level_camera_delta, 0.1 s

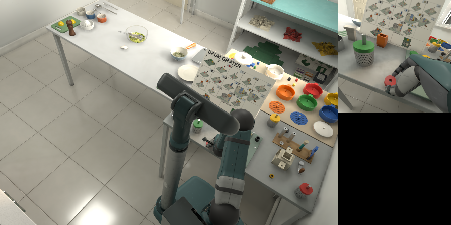R 342 1272 807, -32 91 28, 65 0 76, 19, tips 15 20 124, 15 65 125, 7 44 68. Base. Camera 2150, 6 78 63, 100 -7 0

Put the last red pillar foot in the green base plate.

R515456491500504500485t500505499i501496499m500500500
